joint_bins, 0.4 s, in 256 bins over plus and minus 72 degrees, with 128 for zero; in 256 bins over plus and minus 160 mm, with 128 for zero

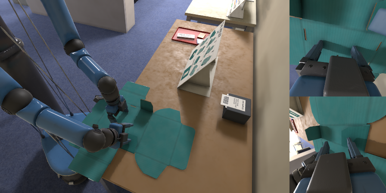R joints 0 19 66 44 -76 -12, 586 -64 849, 19 67 -72, 16 -74 -65, 60. L joints -28 13 80 -5 -84 28, 501 12 817, 18 0 -98, 0 -100 0, 94. Torso joints 736. Base. Camera 811 -391 1547, -26 60 -75, 92 40 0

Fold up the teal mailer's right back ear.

128 129 126 128 129 127 162 128 128 128 128 128 128 254 128 128 128 128
